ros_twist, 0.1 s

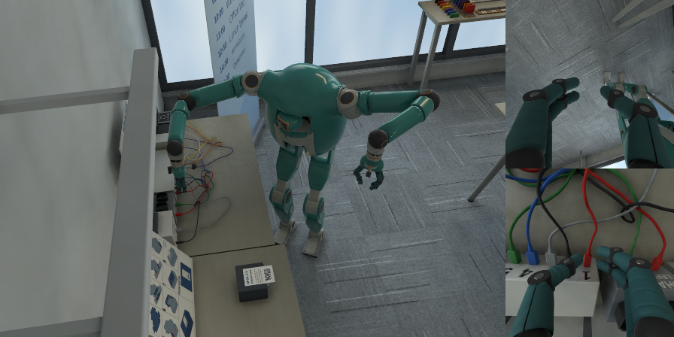R 542 -397 818, 5 -2 -100, 76 65 3, 19, tips 0 -19 146, 12 18 147, -12 17 147. L 361 404 986, 1 -5 -100, 1 -100 5, 30, tips 0 24 145, 12 -23 146, -12 -23 146. Base. Camera 1700 592 2312, -64 -34 -69, -42 90 -5

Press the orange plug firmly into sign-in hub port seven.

right_twist: {linear: {x: -0.091, y: 0.152, z: 0.117}, angular: {x: 0.02, y: 0.08, z: 0.00}}
right_gripper: {position: 0.021}
right_thumb: {thumb_x: 0.000, thumb_y: -0.014, thumb_z: -0.004}
right_index: {index_x: 0.000, index_y: 0.017, index_z: -0.001}
right_middle: {middle_x: 0.000, middle_y: 0.021, middle_z: 0.000}
left_twist: {linear: {x: 0.000, y: 0.000, z: 0.000}, angular: {x: 0.00, y: 0.00, z: 0.00}}
left_gripper: {position: 0.030}
left_thumb: {thumb_x: 0.000, thumb_y: 0.000, thumb_z: 0.000}
left_index: {index_x: 0.000, index_y: 0.000, index_z: 0.000}
left_middle: {middle_x: 0.000, middle_y: 0.000, middle_z: 0.000}
cmd_vel: {linear: {x: -0.002, y: 0.003}, angular: {z: 0.00}}
